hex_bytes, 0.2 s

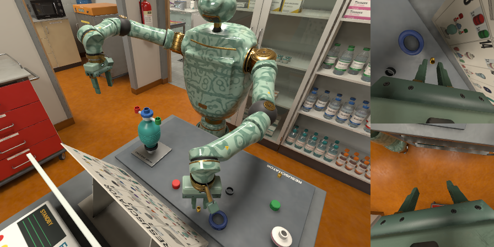R -363 388 772, 0 100 0, -35 0 -94, 70. L 56 571 318, 1 100 0, -100 1 -1, 24. Base. Camera 625, 1 61 79, 100 -2 0

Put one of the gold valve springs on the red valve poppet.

8008008008008008005CA7FA802825800800800C72800800800
